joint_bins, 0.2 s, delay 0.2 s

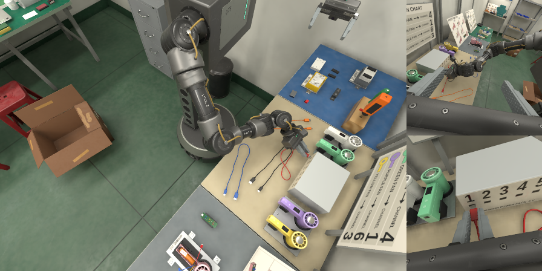R joints 46 25 -82 93 23 -69 -115, 650 -143 59, 83 -7 -55, -9 -100 0, 15. L joints 63 50 -30 125 -64 22 -90, 448 134 423, 7 -92 -39, -100 -9 3, 110. Torso joints 783. Base. Camera 477 -669 894, -28 35 -89, 81 59 -2

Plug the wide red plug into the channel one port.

128 126 128 125 128 129 128 0 128 128 128 128 128 128 128 255 128 128 128 128
